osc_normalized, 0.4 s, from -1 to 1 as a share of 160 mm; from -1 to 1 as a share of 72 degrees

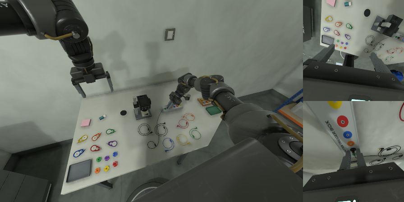R 613 -396 51, 5 46 -89, -99 11 0, 18. L 562 52 410, 0 0 -100, 0 -100 0, 110. Camera 125 -31 728, 64 -27 -72, -39 -92 0

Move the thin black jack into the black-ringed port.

[-0.006, -0.049, 0.192, 0.000, 0.000, 0.000, -0.27, 0.000, 0.000, 0.000, 0.000, 0.000, 0.000, -1.00]
